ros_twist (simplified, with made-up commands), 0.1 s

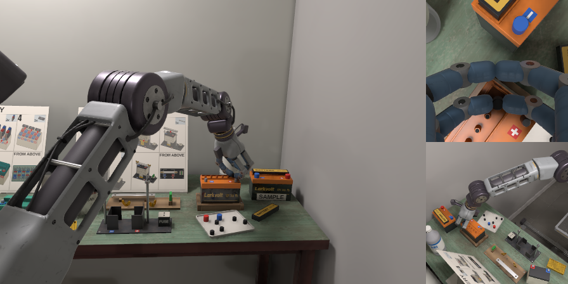R 760 682 94, 36 28 -89, 60 -80 0, 0, tips 18 -7 130, 18 6 130, -18 12 129, -18 -12 130. Camera 565 -303 454, 11 96 -25, 99 -10 4

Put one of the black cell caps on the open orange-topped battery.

twist: {linear: {x: 0.000, y: 0.000, z: 0.018}, angular: {x: 0.00, y: 0.00, z: 0.00}}
gripper: {position: 0.000}
thumb: {thumb_x: 0.000, thumb_y: 0.000, thumb_z: 0.000}
index: {index_x: 0.000, index_y: 0.017, index_z: -0.002}
middle: {middle_x: 0.000, middle_y: 0.000, middle_z: 0.000}
ring: {ring_x: 0.000, ring_y: 0.000, ring_z: 0.000}
